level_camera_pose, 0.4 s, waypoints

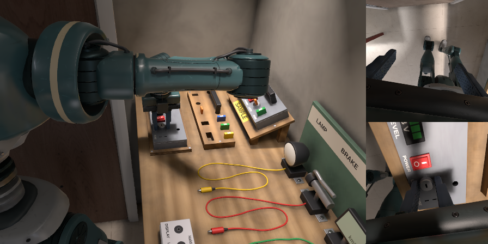R -56 595 750, 1 100 0, 98 -1 18, 29. L -555 351 783, 0 100 0, 99 0 -14, 110. Base. Camera 650, 1 61 79, 100 -2 0
R486649438501600500598499518029 L361588446500600500599500486110 B500500500

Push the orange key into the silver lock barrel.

R490642441501600500598499518029
